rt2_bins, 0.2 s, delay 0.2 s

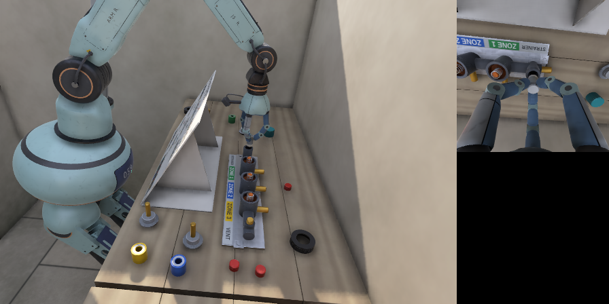R 446 60 106, 0 0 -100, 42 91 0, 14, tips 0 -14 146, 13 8 146, -14 8 146. Base. Camera 370 -713 521, 1 85 -53, 100 4 8

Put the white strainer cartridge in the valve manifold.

0 128 128 126 128 128 128 254 128 128 128 128 128 128 128 128 128 128 128 128
